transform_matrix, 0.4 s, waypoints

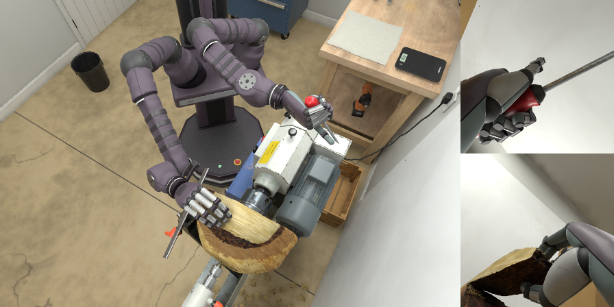R 869 -129 1286, 76 61 -22, 22 7 97, 24, tips 17 20 140, 21 60 141, 5 56 140, -12 54 136, -28 56 121. L 718 219 1446, 18 95 27, -98 16 10, 0, tips 71 -110 88, 21 -22 66, 5 -25 55, -11 -26 51, -26 -24 61. Camera 1102 -147 2053, -47 9 -88, 24 97 -3
right matrix: -0.609 0.220 0.762 0.869 0.789 0.074 0.609 -0.129 0.077 0.973 -0.219 1.286; gripper: 0.024; thumb: 0.017 0.020 0.140; index: 0.021 0.060 0.141; middle: 0.005 0.056 0.140; ring: -0.012 0.054 0.136; little: -0.028 0.056 0.121
left matrix: -0.053 -0.982 0.179 0.718 0.283 0.157 0.946 0.219 -0.958 0.101 0.270 1.446; gripper: 0.000; thumb: 0.071 -0.110 0.088; index: 0.021 -0.022 0.066; middle: 0.005 -0.025 0.055; ring: -0.011 -0.026 0.051; little: -0.026 -0.024 0.061

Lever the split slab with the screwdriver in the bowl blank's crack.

right matrix: -0.608 0.216 0.764 0.869 0.790 0.077 0.608 -0.130 0.073 0.973 -0.217 1.287; gripper: 0.009; thumb: 0.016 0.059 0.126; index: 0.019 0.036 0.129; middle: 0.005 0.046 0.135
left matrix: -0.251 -0.951 0.177 0.717 0.453 0.046 0.890 0.212 -0.855 0.304 0.419 1.451; thumb: 0.072 -0.109 0.089; index: 0.021 -0.026 0.064; middle: 0.005 -0.028 0.056; ring: -0.012 -0.026 0.048; little: -0.026 -0.026 0.057
